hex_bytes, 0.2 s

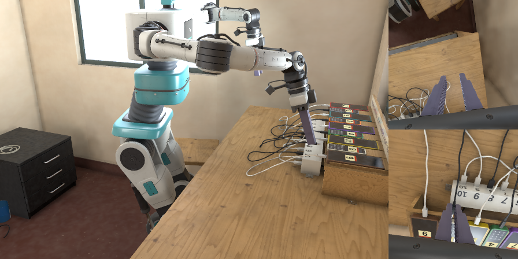R 377 435 996, 31 94 -13, 36 0 93, 7. L 306 344 1595, 18 98 -2, 45 -6 89, 30. Base. Camera 557, 0 37 93, 100 0 0

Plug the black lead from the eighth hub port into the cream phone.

7DE804860800800800FFF800800800800800800C4C800800800
